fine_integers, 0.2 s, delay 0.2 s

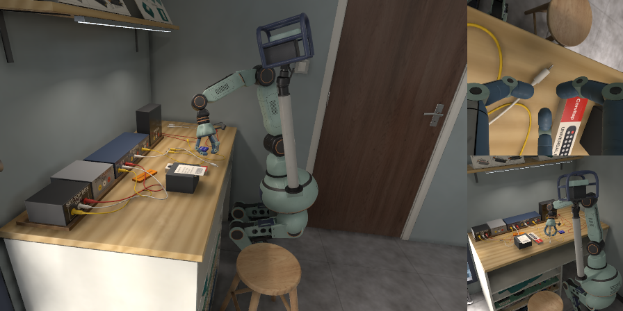R 316 225 56, -31 28 -91, 21 95 22, 32, tips 0 -24 132, 21 11 133, -21 12 132. Base. Camera 155 1435 569, 4 -92 -39, -99 -7 7
31629,22546,5578,-2391,-27610,-3687,3188,0,-2385,13243,2080,1148,13275,-2109,1191,13213,0,0,0

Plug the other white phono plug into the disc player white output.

31996,22261,3753,-2,-26030,-3915,3229,0,-2376,13240,2105,1154,13289,-2100,1265,13228,22,3,-4
